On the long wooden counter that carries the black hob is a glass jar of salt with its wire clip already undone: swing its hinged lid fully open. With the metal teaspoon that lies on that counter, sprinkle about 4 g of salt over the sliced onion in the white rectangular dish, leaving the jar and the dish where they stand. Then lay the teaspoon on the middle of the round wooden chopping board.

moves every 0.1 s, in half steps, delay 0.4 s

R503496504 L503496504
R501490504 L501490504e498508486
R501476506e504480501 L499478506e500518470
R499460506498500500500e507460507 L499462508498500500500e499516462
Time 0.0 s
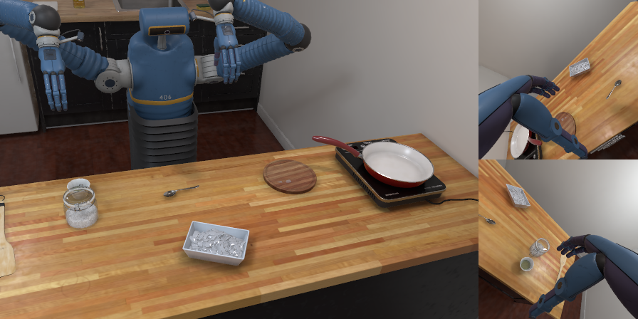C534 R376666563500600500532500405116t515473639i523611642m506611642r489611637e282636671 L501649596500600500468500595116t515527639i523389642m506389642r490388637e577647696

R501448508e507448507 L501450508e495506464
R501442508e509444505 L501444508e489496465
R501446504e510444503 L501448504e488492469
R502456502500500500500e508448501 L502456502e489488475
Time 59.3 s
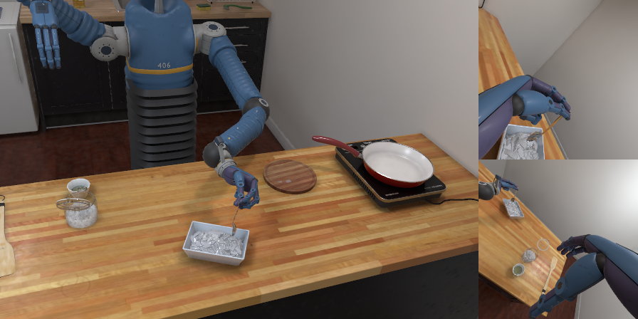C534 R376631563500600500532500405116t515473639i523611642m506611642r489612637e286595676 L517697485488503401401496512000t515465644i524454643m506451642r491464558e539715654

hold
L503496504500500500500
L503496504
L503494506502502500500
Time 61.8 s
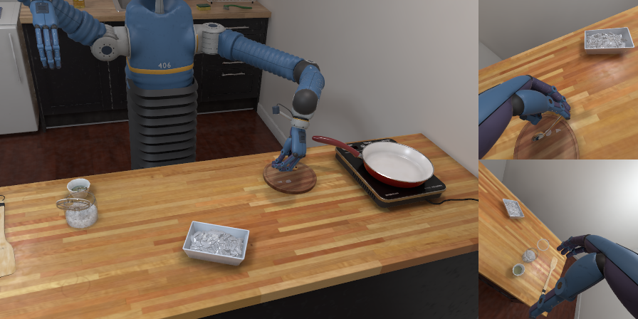C534 R376631563500600500532500405116t515473639i523611642m506611642r489612637e286595676 L555718565456586524466459584000t516461643i524455642m506453642r491464558e592684693

L503504508
Lt501489498
Lt501494500i499504499m500504499r500500499
Lt500499500i499502500m500501500r500501502
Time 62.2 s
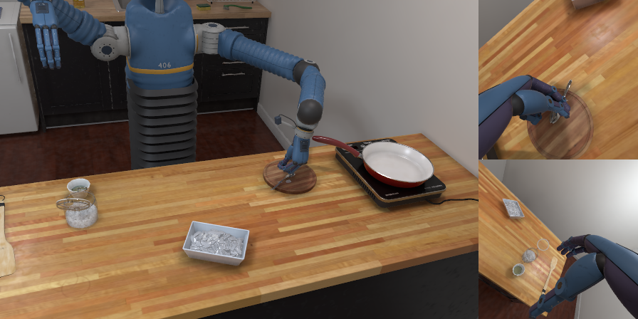C534 R376631563500600500532500405116t515473639i523611642m506611642r489612637e285595676 L561726576467581548477444579000t515461643i524455642m507454642r491464558e591684692

Lt501500500i500501500r500503505
L500498502t501498499r500503506
Lr500502505
L500498502t500498500i499502499
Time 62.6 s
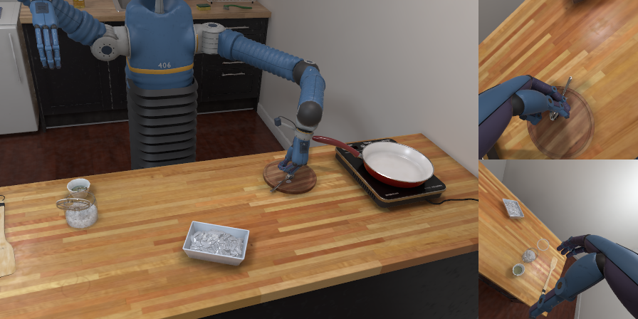C534 R376631563500600500532500405116t515473639i523611642m506611642r489612637e285595676 L561727576467581549477443579000t515463643i524455643m506455642r491464558e591684691

Lt500500499i499502499r500500503
Lt500499500
Lr500500502
hold
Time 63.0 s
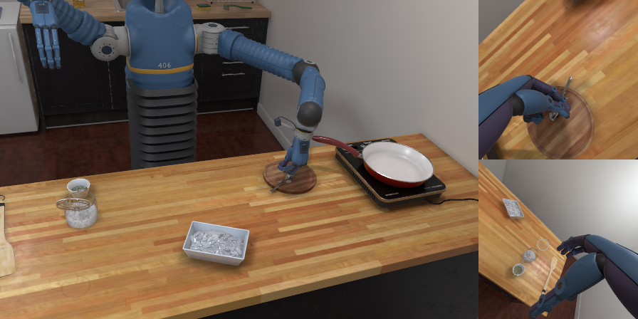C534 R376631563500600500532500405116t515473639i523611642m506611642r489612637e285595676 L561727576467581549477443579000t515462643i525454643m506454642r491468565e591684691

Lt500497500i499502499
Li499503499m500502499r500500499
Lt500496500
Lr500500498
Lm500502499
hold
Lt501497499m499502499r500500499
hold
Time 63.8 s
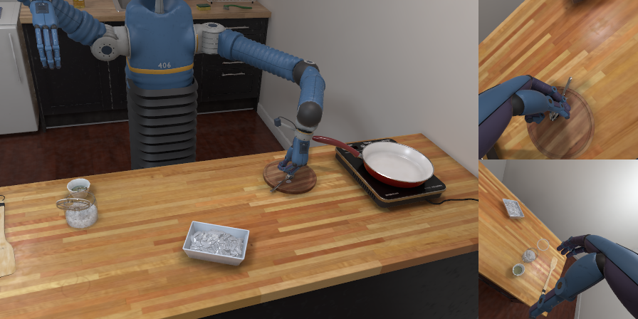C534 R376631563500600500532500405116t515473639i523611642m506611642r489612637e285595676 L561727576467581549477443579000t515463643i524454643m506454642r491468566e591684691

Li499502499
Lt500499500i499501499m500501500r500500501
Lr500500502
hold
Lt501497500i500503499m500502499
Lr500500499
Li499502499
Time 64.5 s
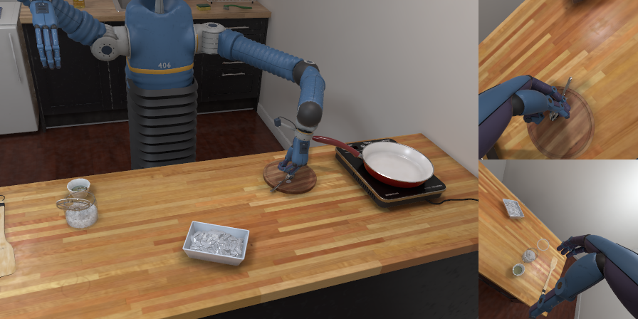C534 R376631563500600500532500405116t515473639i523611642m506611642r489612637e285595676 L561727576467581549477443579000t515462643i524454643m505454642r491468565e591684691

hold
Li499502499
L500498502m501502499
L500502502r500500499
L500508502m500502499
L501520504t500497499
L501528504
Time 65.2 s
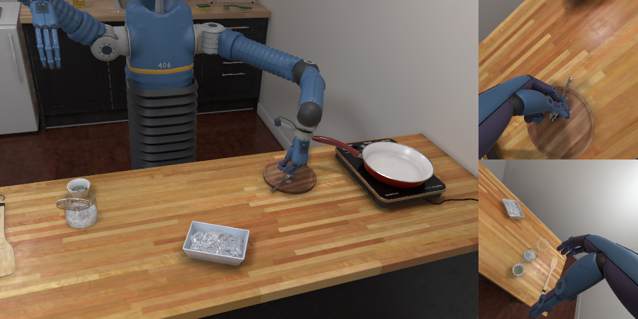C534 R376631563500600500532500405116t515473639i523611642m506611642r489612637e285595676 L561727576467581549477443579000t515463643i524454643m506455642r491468565e591684691

L502530502r500500501
L502526502t500499499i499502499m500501499
L500522502r500500502
L500516502r500500502
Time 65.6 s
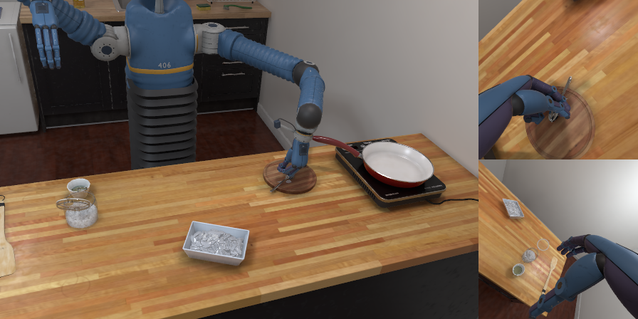C534 R376631563500600500532500405116t515473639i523611642m506611642r489612637e285595676 L561731576467581549477443579000t515463643i524454643m506455642r491468565e591687692

L501512504e495504493
L501512504e497500496
Lt500498499m500498501e497502496
L503512504
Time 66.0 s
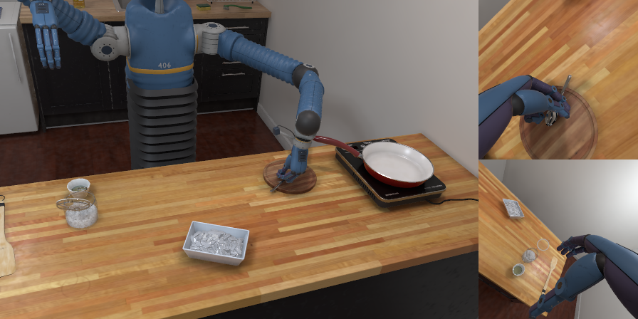C534 R376631563500600500532500405116t515473639i523611642m506611642r489612637e285595676 L561736576467581548477444579000t516462643i524454643m506457641r491468566e591689692

Lt500498499r500500499
Lt500499499m500496502
Lm499495502
Lt500499499i500502499
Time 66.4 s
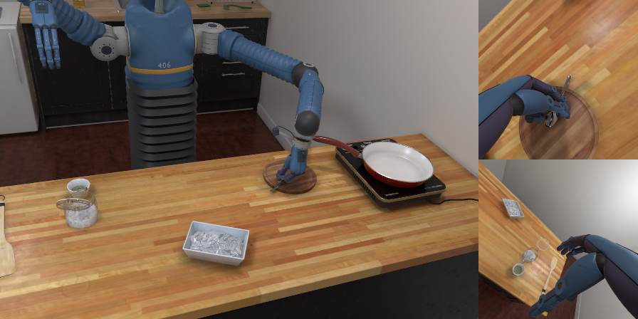C534 R376632563500600500532500405116t515473639i523611642m506611642r489612637e286596676 L561736576468582548477444580000t516463643i524454643m506460640r491468567e591688692

hold
L503510508
Lt500500499
Lm500494504r500500501
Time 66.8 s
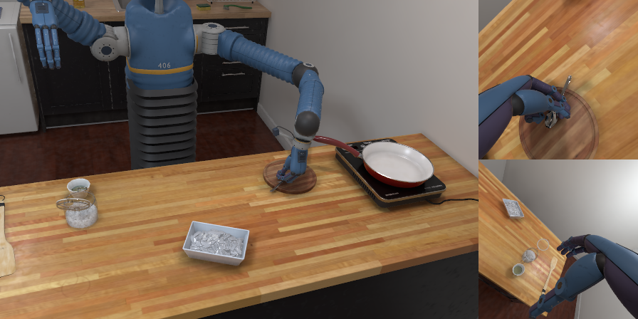C534 R376631563500600500532500405116t515473639i523611642m506611642r489612637e286596676 L561736575468582548477444580000t517463643i524453643m505460639r491468566e591688692

Lt500501499
Li499502499
L500498502500500500500r500500501
Lt500502499
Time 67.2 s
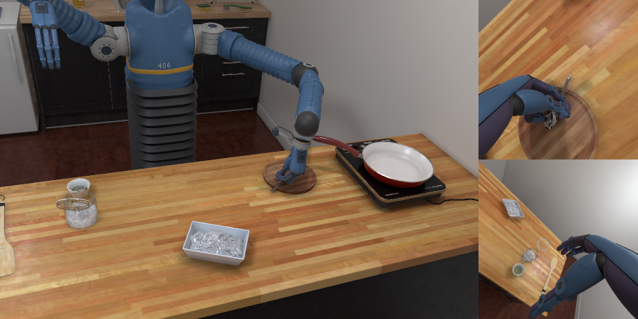C534 R376631563500600500532500405116t515473639i523611642m506611642r489612637e286595676 L561737576468582548477444580000t517462643i525453643m505462638r491468566e591688692

Lr500501501
hold
L501496504500500500500r500500501
R503496504 Lt499503499
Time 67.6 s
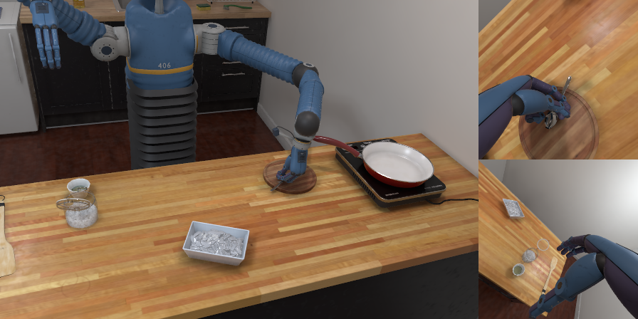C534 R376631563500600500532500405116t515473639i523611642m506611642r489612637e286596676 L561736575468582547477445580000t517461643i525452643m505460640r491468568e591688692

L500498502i499502499
hold
L501496504
hold
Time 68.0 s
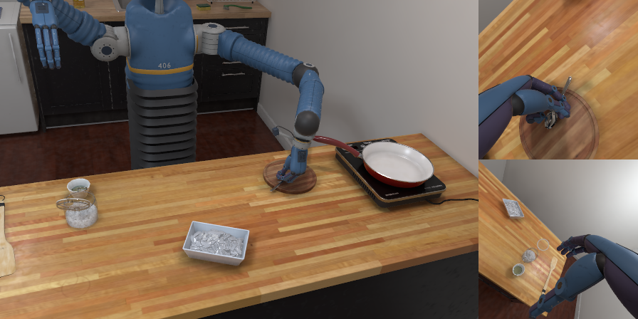C534 R376631563500600500532500405116t515473639i523611642m506611642r489612637e286596676 L561736575468582547477445580000t517461643i525452643m505459640r491468569e592688692

hold
L500498502i500502500
hold
L501504504t499511500i501495501m501489503
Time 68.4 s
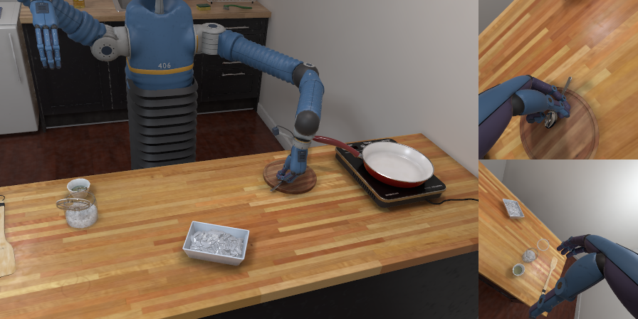C534 R376631563500600500532500405116t515473639i523611642m506611642r489612637e286596676 L561736576468582547477445580000t517461643i525452643m505458641r491468569e592688692

L501510506502500502500t499530500i502478502m500472504r500500501
L501510506t500539499i501467501m500458504
L501512506t499538496i498468498m500460504
Lt499523496i497481497m500464503
